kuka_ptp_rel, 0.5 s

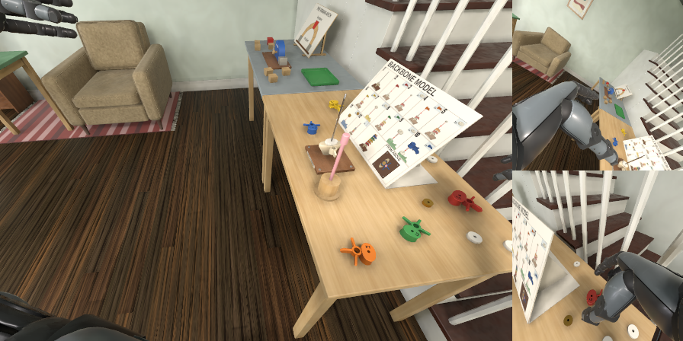R joints 25 58 8 74 -122 70 -142, 659 -455 949, 25 44 -86, 79 -61 -8, 47, tips 17 3 123, 27 90 125, 6 44 75, -13 40 66. L joints 2 58 61 132 84 -84 94, 433 418 1259, 62 -73 -28, -74 -67 10, 96, tips 17 13 122, 29 -106 123, 6 -107 125, -18 -107 121. Torso joints 570. Base. Head 16 45. Camera 128 22 1327, 68 19 -71, 28 -96 0

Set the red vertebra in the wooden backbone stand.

R: PTP_REL {A1 5.73, A2 -5.21, A3 -7.37, A4 -16.77, A5 -7.57, A6 -9.71, A7 -8.98}
R: GRIP(46.4)
L: PTP_REL {A1 -0.17, A2 -0.34, A3 0.01, A4 0.20, A5 -0.09, A6 0.06, A7 -0.15}
SET_torso({t1 1.8})
